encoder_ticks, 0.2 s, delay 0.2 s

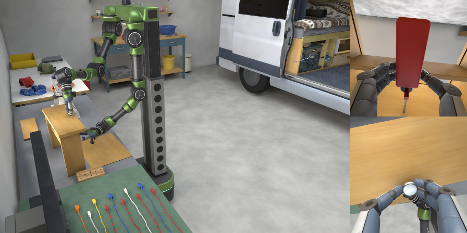R joints -43 43 64 24 -81 135, 545 260 323, 3 -7 -100, -1 -100 7, 20, tips 0 -18 143, 12 19 145, -12 19 145. L joints -11 -7 62 -117 -64 46, 547 258 149, 99 5 10, -5 100 0, 35, tips 0 25 144, 12 -27 146, -12 -27 146. Torso joints 750. Base. Camera 731 1966 1045, -43 -79 -43, -88 48 -1
1559,2540,2781,2326,1125,3583,20,0,-18,143,12,19,145,-12,19,145,1926,1967,2756,721,1321,2573,35,0,25,144,12,-27,146,-12,-27,146,750,0,0,2048

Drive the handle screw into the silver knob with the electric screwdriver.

1559,2538,2784,2327,1125,3584,5,0,21,117,12,-15,128,-12,-15,128,1920,1970,2752,732,1308,2568,20,0,-17,119,12,10,131,-12,10,131,750,0,0,2048
